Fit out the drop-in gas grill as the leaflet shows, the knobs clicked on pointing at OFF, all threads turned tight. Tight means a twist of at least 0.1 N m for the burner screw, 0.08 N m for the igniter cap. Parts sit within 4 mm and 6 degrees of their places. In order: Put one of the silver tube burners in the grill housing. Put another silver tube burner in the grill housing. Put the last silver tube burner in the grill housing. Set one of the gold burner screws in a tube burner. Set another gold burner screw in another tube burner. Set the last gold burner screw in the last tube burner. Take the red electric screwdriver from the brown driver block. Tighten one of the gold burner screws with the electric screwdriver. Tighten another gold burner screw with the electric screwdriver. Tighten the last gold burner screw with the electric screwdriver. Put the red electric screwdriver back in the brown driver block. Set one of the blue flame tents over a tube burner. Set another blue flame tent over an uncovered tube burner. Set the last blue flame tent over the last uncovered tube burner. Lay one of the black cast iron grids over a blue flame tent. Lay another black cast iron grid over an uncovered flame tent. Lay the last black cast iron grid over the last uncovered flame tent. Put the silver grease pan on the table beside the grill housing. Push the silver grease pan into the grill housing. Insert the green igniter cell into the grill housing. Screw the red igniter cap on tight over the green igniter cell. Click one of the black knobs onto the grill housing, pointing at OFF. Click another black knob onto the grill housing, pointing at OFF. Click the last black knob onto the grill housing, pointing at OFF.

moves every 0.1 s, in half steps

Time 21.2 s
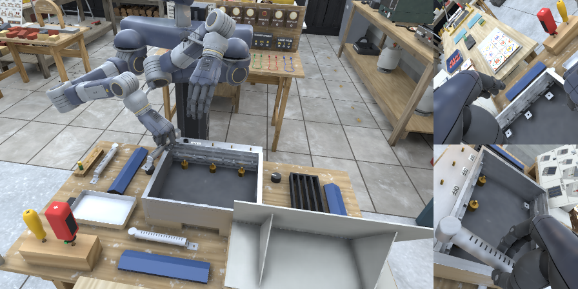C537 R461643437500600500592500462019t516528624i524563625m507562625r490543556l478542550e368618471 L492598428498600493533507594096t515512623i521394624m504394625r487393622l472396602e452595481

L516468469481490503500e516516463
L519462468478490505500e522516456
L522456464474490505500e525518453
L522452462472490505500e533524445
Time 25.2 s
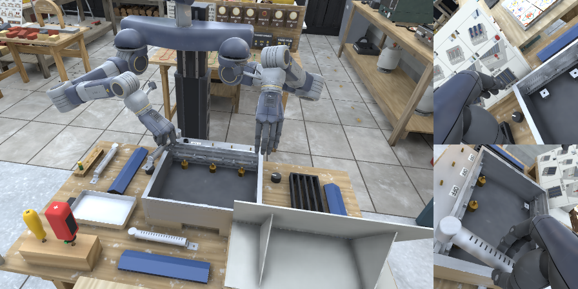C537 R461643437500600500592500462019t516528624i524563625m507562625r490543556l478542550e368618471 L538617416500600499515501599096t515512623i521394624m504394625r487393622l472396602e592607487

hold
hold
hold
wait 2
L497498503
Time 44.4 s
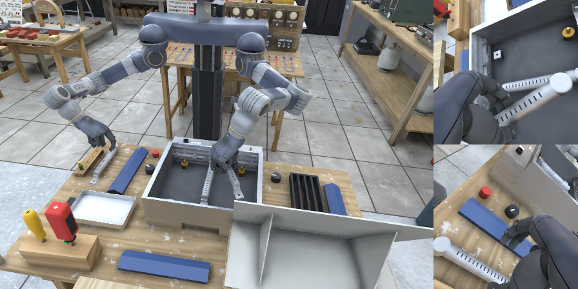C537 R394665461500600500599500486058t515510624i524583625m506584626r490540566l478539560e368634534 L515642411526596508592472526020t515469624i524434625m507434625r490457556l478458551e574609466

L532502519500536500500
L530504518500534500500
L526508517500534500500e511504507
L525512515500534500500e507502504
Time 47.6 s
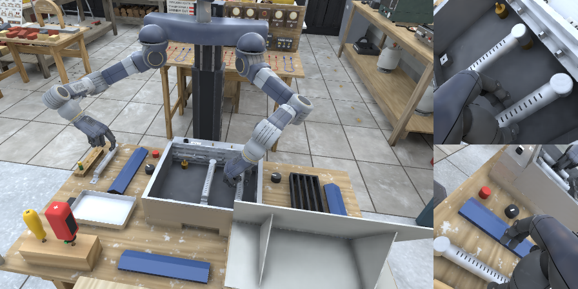C537 R394665461500600500599500486058t515510624i524583625m506584626r490540566l478539560e368634534 L528666417526597498596474486020t515470624i524435625m506435625r490457556l478458551e581623473

Lt500496499i500502499m500502499
Lt500501500i500499500m500499500
Lt500502500i500498500m500498500
Lt500503500i500497500m500497500
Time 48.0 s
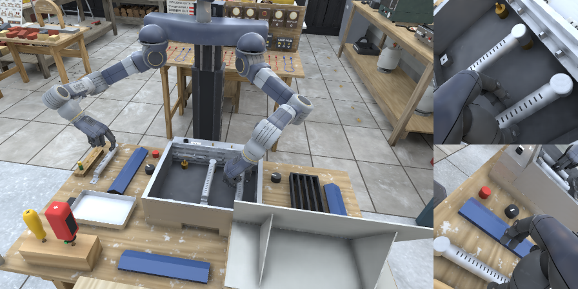C537 R394665461500600500599500486058t515510624i524583625m506584626r490540566l478539560e368634534 L528666417526597498596474486024t515472624i524433625m506433625r490457556l478458551e581623473

Lt500504500i500496500m500496500
Lt500505500r500502504l501502502
Lt500504500m500497500r500501503l501503503
Lt500503500i500499500r500502507l500502505
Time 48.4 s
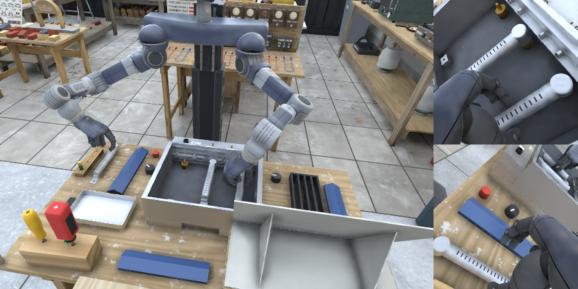C537 R394665461500600500599500486058t515510624i524583625m506584626r490540566l478539560e368634534 L528666417526597498596474486033t515477624i524429625m506429625r490458559l479461554e581623473

Lr500501504
Li500499500l500500503
Lr500500502
L499496502r500500502l501500502
L498484501r500500502
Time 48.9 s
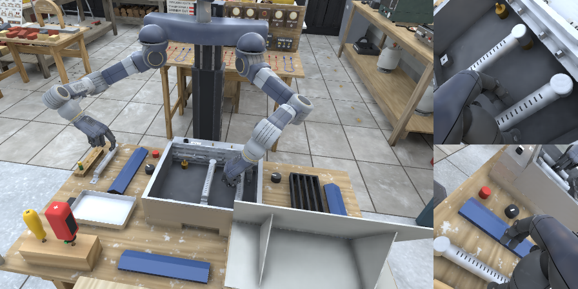C537 R394665461500600500599500486058t515510624i524583625m506584626r490540566l478539560e368634534 L527666417526597498596474486034t515478624i524428625m506428625r490459564l479461557e581623473

L493468502r500500502l500500502
L493452502
L497440503r500501501l500500501e499464489
L499434502
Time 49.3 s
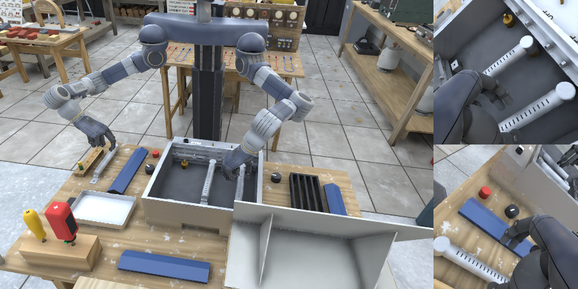C537 R394665461500600500599500486058t515510624i524583625m506584626r490540566l478539560e368634534 L526656417526597498596474486035t515478624i524428625m506428625r490459566l478461559e580618471

L501436502
L501460502
hold
hold
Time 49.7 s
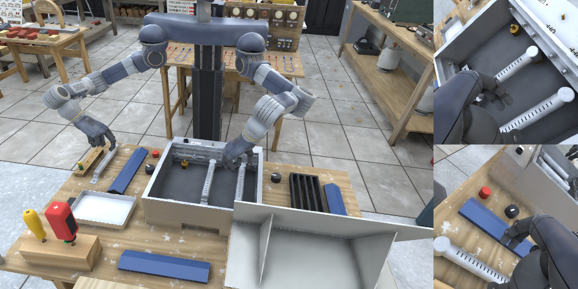C537 R394665461500600500599500486058t515510624i524583625m506584626r490540566l478539560e368634534 L526647417526597498596474486035t515478624i524428625m506428625r490460566l479461559e580613470

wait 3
L501500502
hold
L501500502
hold
hold
R500526500t500507500i500495500m500495500 L507484537500500508500
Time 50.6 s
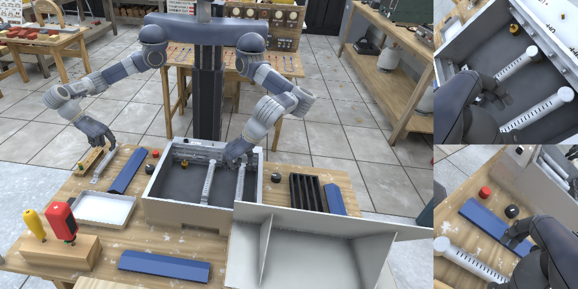C537 R394665461500600500599500486058t515510624i524583625m506584626r490540566l478539560e368634534 L526648417526597498596474486035t515478624i524428625m506428625r490460566l479461559e580614470

R500554500 L510470573502500515500
R502560501i500495500m500495500 L515464585502498517500e554520547
R501554502t500504500i500495500m500495500 L515464585502500517500e549518548
R500546500t500504500i500495500m500495500 L513466584502500517500e540524546
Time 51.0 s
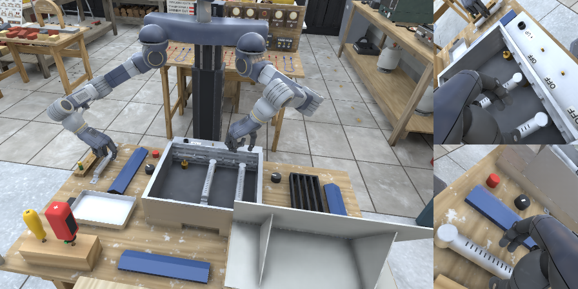C537 R394678461500600500599500486045t515517624i524577626m506578626r490540566l478539560e371639535 L528641434514599498598486486035t515478624i524428625m506428625r490460566l479461559e591618480

R500536500i500494500m500494500 L513466582504500518500e535526547
R500520500t500504500i500494500m500494500 L513466582504500518500e540510552
Rt500504500i500494500m500494500 L513468578502500515500e541498554
Rt500504500i500494500m500494500 L508480550502500509500e523496531
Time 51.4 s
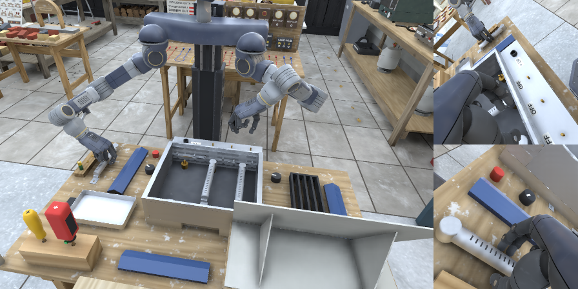C537 R394683460500600500599500486032t515522624i524568626m506569626r490540566l478539560e372641535 L531633452501600499599499486035t515478624i524428625m506428625r490460566l479461559e600621492

R501498502t500504500i500494500m500494500 Le506498508
Rt500504500i500494500m500494500 L499498502
Rt499505500i500494500m500494500
Rt499505500i499500500m500494500
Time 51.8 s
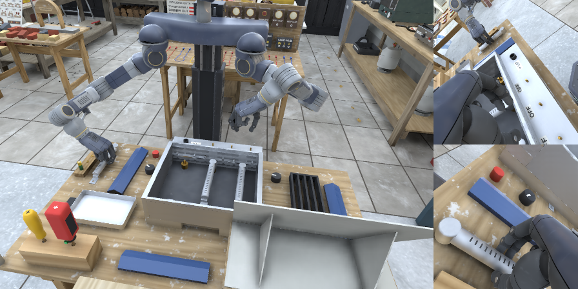C537 R394683460500600500599500486022t515526625i524563626m506563626r490540566l478539560e372641535 L530633453500600500599500486035t515478624i524428625m506428625r490460566l479461559e601621493

Rt500502499i499498499m500499499
Rt501508498i499495498m500497498r500500499l501500499
Rt501514496i499491497m500493496r500500497l501500497
Rt502518495i499490497m500491496
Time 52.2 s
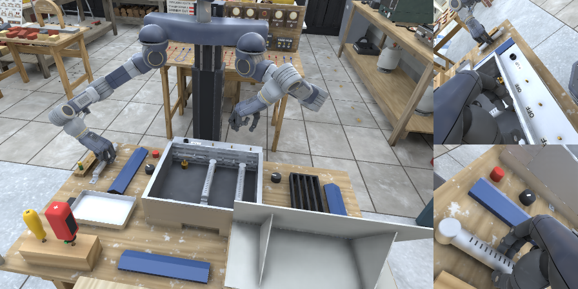C537 R394683460500600500599500486021t515527624i524562625m506563625r490540565l479539559e372641535 L530633453500600500599500486035t515478624i524428625m506428625r490460566l479461559e601621493

Rr500500497l501500497
R501492502r500500497l501500497
R501460502
R504426499r500500497l500500498e484466492
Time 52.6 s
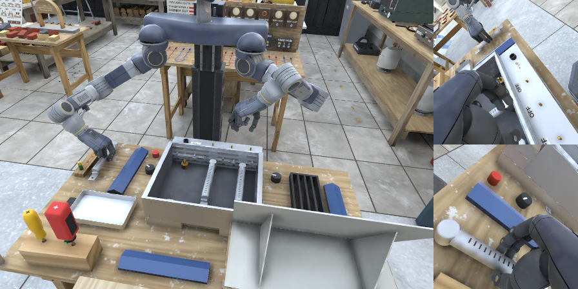C537 R394679461500600500599500486020t515527624i524562625m507562625r490540561l479539555e372640535 L530633453500600500599500486035t515478624i524428625m506428625r490460566l479461559e601621493

R528422489r500501497l500500498e485464477
R556432477e495474464
R577446469t502518495r500501498l500501498e503482451
R584456462e508484444
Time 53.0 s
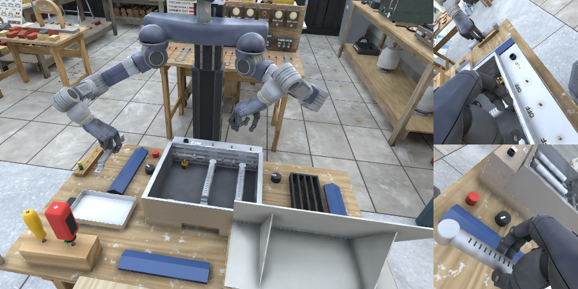C537 R407664455500600500599500487020t515527624i524562625m507562625r490541558l479540553e370634528 L530633453500600500599500486035t515478624i524428625m506428625r490460566l479461559e601621493

R589462461e513484441
R589462461r499501499l500501499e516478438
R586462463
R586462463
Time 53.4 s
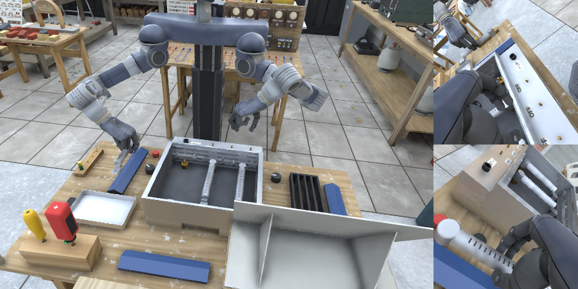C537 R427655446500600500599500487020t515527624i524562625m507562625r490541557l478541551e374629515 L530633453500600500599500486035t515478624i524428625m506428625r490460566l479461559e601621493

R587462461500502500500r500501499l500501499
R587462461e534470434
R588462463e538466435
R588462463e544466437
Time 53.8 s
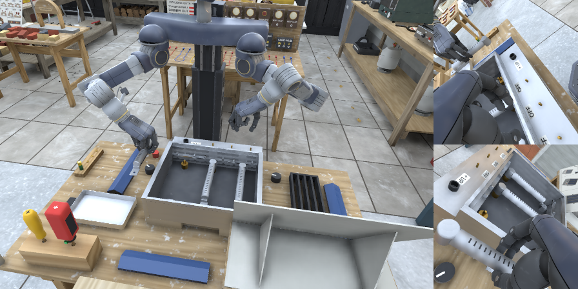C537 R446647437500600501599501486020t515527624i524562625m507562625r490542556l478542551e381623500 L531633453500600500599500486035t515478624i524428625m506428625r490460566l479461559e601621493

R586462463e552466437
R586464463e557468441
R587478461e562474446
R584496462e564484453
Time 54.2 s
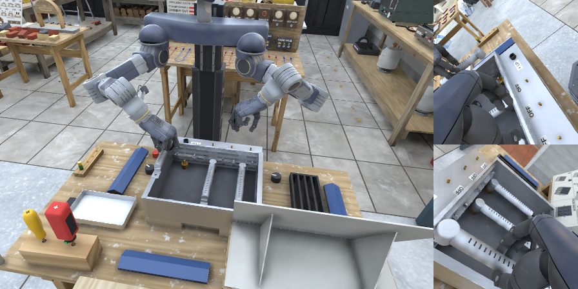C537 R466642428500600501599501486020t515527624i524562625m507562625r490542556l478542551e394616487 L531633453500600500599500486035t515478624i524428625m506428625r490460566l479461559e601621493

R565530474e549506472
R539560485e530526489
R516578494e514538502
R504578501e504540509
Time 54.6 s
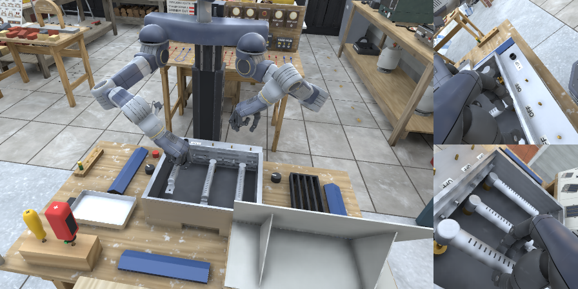C537 R474656424499600501599501486020t515527624i524562625m507562625r490542556l478542551e402620483 L531633453500600500599500486035t515478624i524428625m506428625r490460566l479461559e601621493

R498546501
R497512503
hold
hold
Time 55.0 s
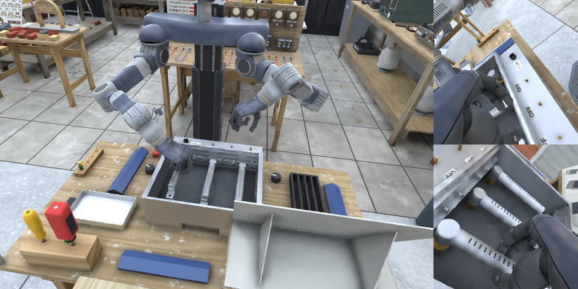C537 R474660424500600500599500486020t515527624i524562625m507562625r490542556l478542551e401623484 L531633453500600500599500486035t515478624i524428625m506428625r490460566l479461559e601621493

hold
hold
R498498501
R496498501
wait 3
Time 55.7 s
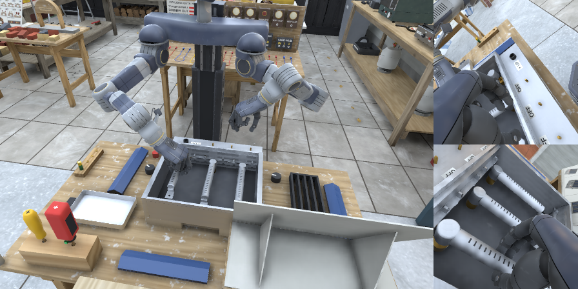C537 R474660424500600500599500486020t515527624i524562625m507562625r490542556l478542551e401623484 L531633453500600500599500486035t515478624i524428625m506428625r490460566l479461559e601621493

R501504502503500503500
R503508503507500504500
hold
R499502504
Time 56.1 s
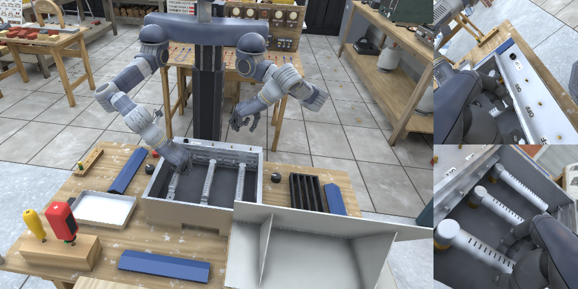C537 R474661424498600504599503486020t515527624i524562625m507562625r490542556l478542551e403623483 L531633453500600500599500486035t515478624i524428625m506428625r490460566l479461559e601621493

R499508504t503518495r500501500
R499518504
R498522501
R498520501
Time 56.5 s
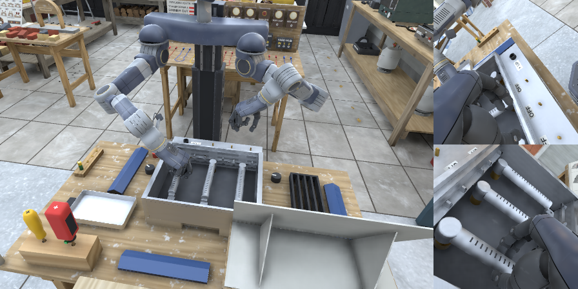C537 R474665424498600504599503486020t516527624i524562625m507562625r490543556l478542551e403625484 L531633453500600500599500486035t515478624i524428625m506428625r490460566l479461559e601621493

R499512502
hold
Rm499493498
R499498504
hold
Rt502514496i499494498m500495498
Rt501505499i500498499m500498499
Rt500499500i500501500m500501500
Rt500498500i500502500m500502500
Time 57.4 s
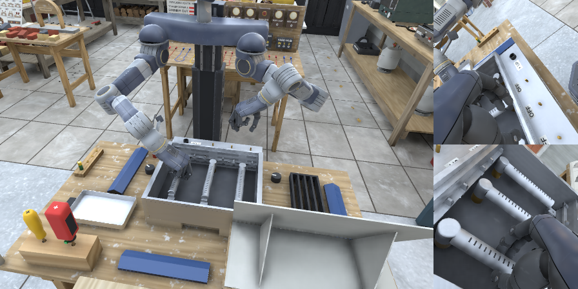C537 R474666424498600503599503486023t516525624i524563625m506563625r490543556l478542551e403626484 L531633453500600500599500486035t515478624i524428625m506428625r490460566l479461559e601621493

Rt500497500i500503500m500503500
Rt500496500i500504500m500504500
Rt500495500i500508500m500508500r500498504l500498504
Rt500498500r500499504l500499503
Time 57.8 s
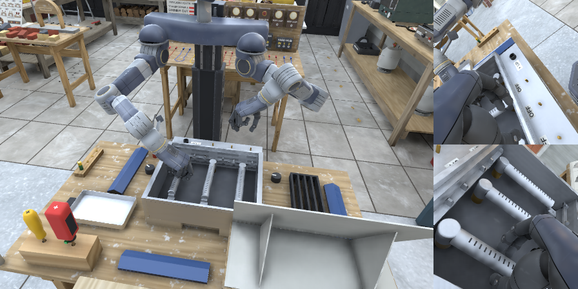C537 R474666424498600504599503486031t516522624i524568625m506568625r490542557l478541551e403626484 L531633453500600500599500486035t515478624i524428625m506428625r490460566l479461559e601621493

Ri499504500r500498507l501498506
hold
Rt499501500r500500503l500500503
Rr500500502l500500502
R499496502r500500502l500500502
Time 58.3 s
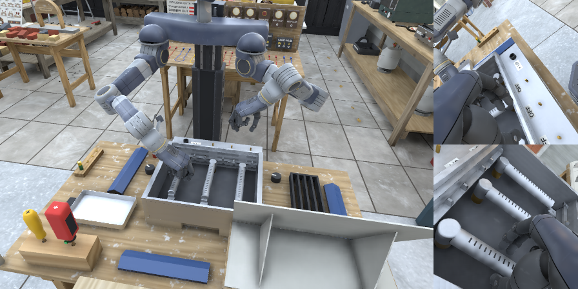C537 R474666424498600504599503486035t515522624i523572625m506572625r490541564l478540558e403626484 L531633453500600500599500486035t515478624i524428625m506428625r490460566l479461559e601621493

R499484502
R499466502r500500502
R499450502
R499440504e499464489
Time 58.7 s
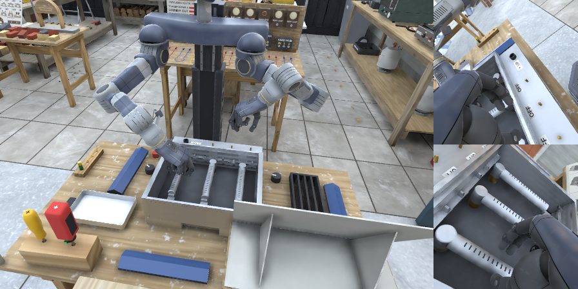C537 R474661424498600504599503486035t515522624i523572625m506572625r490541566l478539559e403623483 L531633453500600500599500486035t515478624i524428625m506428625r490460566l479461559e601621493

R499434504
R498436501
R499460502
hold
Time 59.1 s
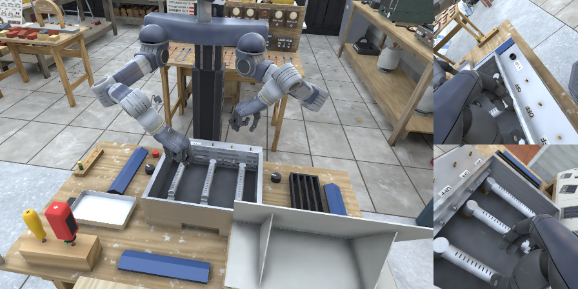C537 R474648424498600503599503486035t515522624i523572625m506572625r490541566l478539559e403616481 L531633453500600500599500486035t515478624i524428625m506428625r490460566l479461559e601621493

hold
hold
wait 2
Rt500496501i500505502m500496498
Rt500486502i497516502m499483487
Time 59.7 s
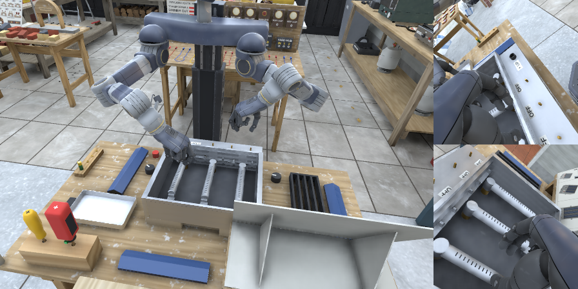C537 R474648424498600504599503486038t515520625i523575627m506569624r490541566l478539559e403616481 L531633453500600500599500486035t515478624i524428625m506428625r490460566l479461559e601621493

Rt500475500i494526500m499474469
Rt501472498i494526497m500477460
Rt500479497i494518496m501489468
Rm501498480
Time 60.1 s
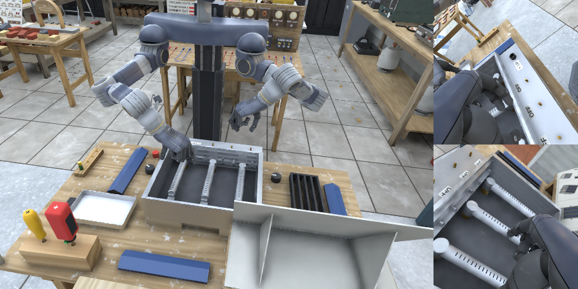C537 R474648424498600504599503486069t515490624i516604624m506543581r490541566l478539559e403616481 L531633453500600500599500486035t515478624i524428625m506428625r490460566l479461559e601621493

Rt500496499m500500491
Rm500500495
hold
hold
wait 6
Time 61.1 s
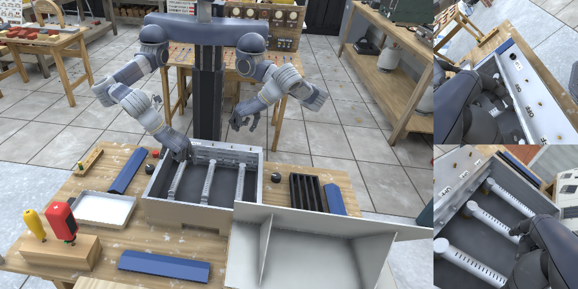C537 R474648424498600504599503486072t515488623i515605624m506544574r490541566l478539559e403616481 L531633453500600500599500486035t515478624i524428625m506428625r490460566l479461559e601621493

R472480511494494500500t500506502i500487502
R442466522488486499500t500512502i500482498
R421482531486484496500t500511501i500484496e443508535
R410508536488484497500t500511499i500488486e438522548
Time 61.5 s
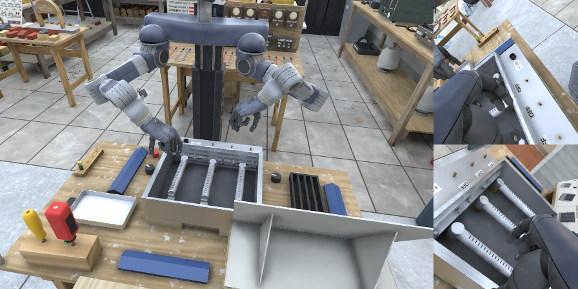C537 R464644428499600496600501494053t515498625i515588622m506544574r490541566l478539559e395617486 L531633453500600500599500486035t515478624i524428625m506428625r490460566l479461559e601621493

R403518537490486497500t500508495i501489485e440530555
R404518535490486497500t500510490i501490489e448532557
R406520535490484497500t501512483i502490495e454528556
R406520535490484497500t501511486i502491499e458524557
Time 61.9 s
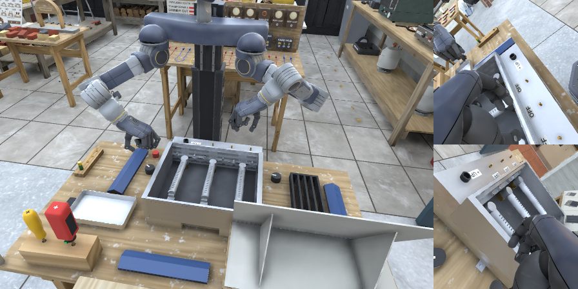C537 R440649436503599487600498507030t516513612i517573608m506544574r490541566l478539559e382624499 L531633453500600500599500486035t515478624i524428625m506428625r490460566l479461559e601621493

R406520535491486496500t501511492i501495500e464524557
R406518535491486496500t500510497i500495500e471524556
R406520535490486497500t501509500i500499500e476520554
R406520533491486496500t500500499i500497499m500500499r500500499e478516550
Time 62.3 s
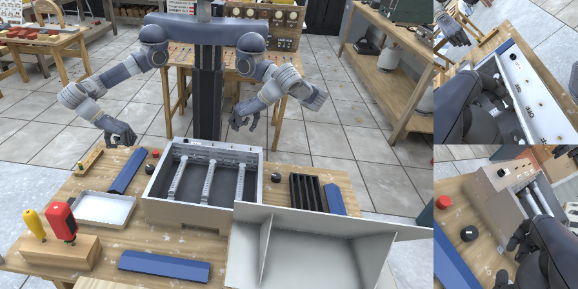C537 R419653443508598479598496518016t517525607i517568608m506543574r490541566l478539559e375629513 L530633453500600500599500486035t515478624i524428625m506428625r490460566l479461559e601621493

R406518533491484496500t500498500i500498500m501500500r500499500e482512545
R406518535491484496500t500501500m500500501e485508542
R406520535491486496500m500500501e486504536
R406520533491486496500t501505500e483490533
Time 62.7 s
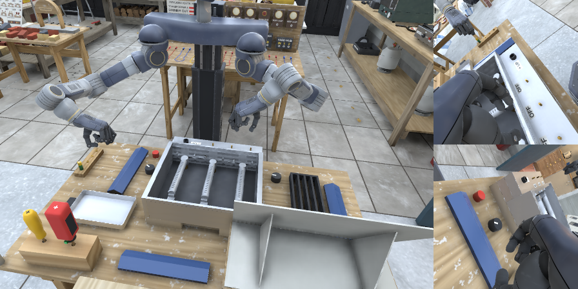C537 R398658450515595473595493529014t517525607i517566608m506543575r490540566l478539559e371632523 L530633453500600500599500486035t515478624i524428625m506428625r490460566l479461559e601621493

R408524534491484496500t500501499i500498499e482480528
R413532531491484496500t500504498i501494498m500500498r500501498l501500499e484476523
R429550525493488494500t500500499i500499499m500500499r500501500l501500500e490484514
R447564519495492497500t500504499i500497499m500500498r500500498l500500499e498500506
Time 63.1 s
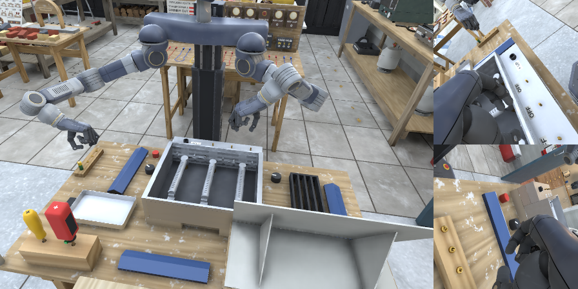C537 R382665455522593470592491539010t517528605i518562607m506543573r490540565l479540559e367628529 L530633453500600500599500486035t515478624i524428625m506428625r490460566l479461559e601621493

R470574513t500500501i499503501m500500501r500500501l500500501e506518500
R488574507e510524494
R499546502
R502514501
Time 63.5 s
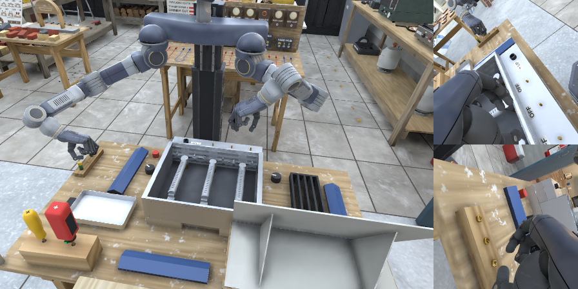C537 R378680456523592469591491540011t517529606i518565607m506543574r490540566l479540559e369632529 L530633453500600500599500486035t515478624i524428625m506428625r490460566l479461559e601621493

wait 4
R502498501
hold
hold
hold
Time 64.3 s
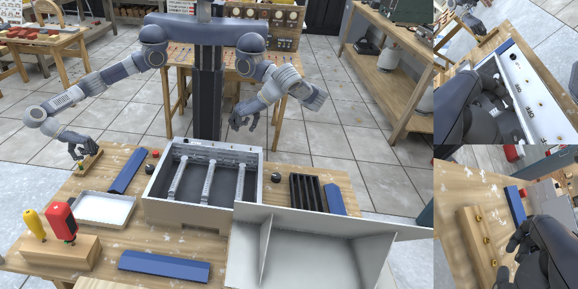C537 R378679456522592469591491540011t517529606i517565608m506543574r490540566l479540559e369632529 L530633453500600500599500486035t515478624i524428625m506428625r490460566l479461559e601621493

R502508501
R502516499
R502516501
R499510502
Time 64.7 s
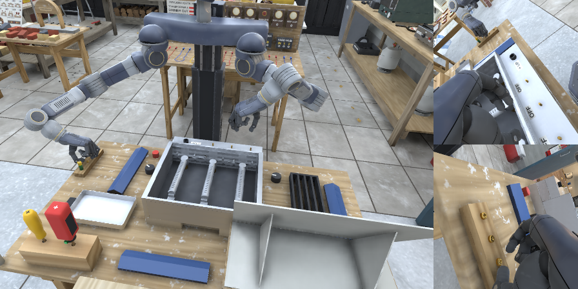C537 R378682456523592469591491540011t517529606i517565608m506543574r490540566l479540559e370633528 L530633453500600500599500486035t515478624i524428625m506428625r490460566l479461559e601621493

R499508502
R502506501
R502504501
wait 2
R499496502
